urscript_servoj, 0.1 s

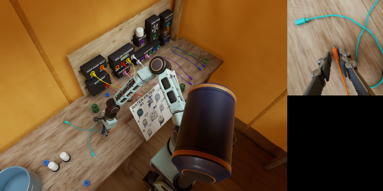R joints 31 71 55 113 -78 29 -9, 476 198 41, 7 37 -93, 98 -21 0, 22. Torso joints 422. Base. Camera -60 385 1229, 39 -41 -82, -72 -70 1
servoj([0.5489, 1.2324, 0.9582, 1.9666, -1.3647, 0.5112, -0.1607])
rq_move(214)
set_torso([0.422])
set_base([0.000, 0.000, 0.0000])

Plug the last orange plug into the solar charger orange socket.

servoj([0.5397, 1.2323, 0.9412, 1.9683, -1.3845, 0.4943, -0.1306])
set_base([0.000, 0.000, 0.0001])
